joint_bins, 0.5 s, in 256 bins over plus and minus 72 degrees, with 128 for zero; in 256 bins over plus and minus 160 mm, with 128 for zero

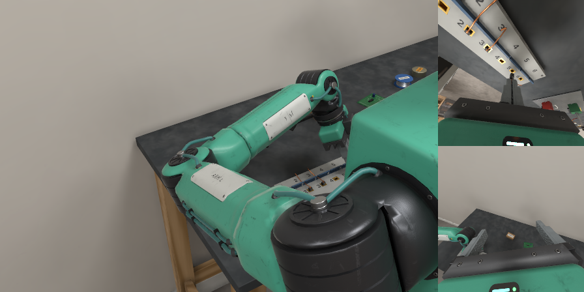R joints 31 69 29 134 -98 95 14, 441 -419 1337, 87 17 -47, 29 -93 21, 110. L joints 65 -5 -82 81 -93 83 117, 425 -223 912, -36 -25 -90, 56 -83 1, 1. Torso joints 675. Camera -109 493 1601, 67 -44 -59, -58 -81 -6

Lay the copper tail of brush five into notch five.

128 128 128 128 128 128 128 255 128 127 128 127 128 128 125 11 128
